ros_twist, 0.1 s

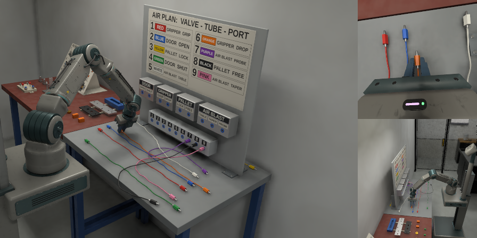R 593 246 867, 4 50 -87, 100 -8 0, 15. Base. Camera -425 -1118 1686, 67 62 -40, 70 -71 8

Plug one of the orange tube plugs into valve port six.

twist: {linear: {x: -0.028, y: -0.046, z: 0.175}, angular: {x: 0.00, y: 0.00, z: -0.18}}
gripper: {position: 0.000}
cmd_vel: {linear: {x: 0.000, y: 0.000}, angular: {z: 0.00}}
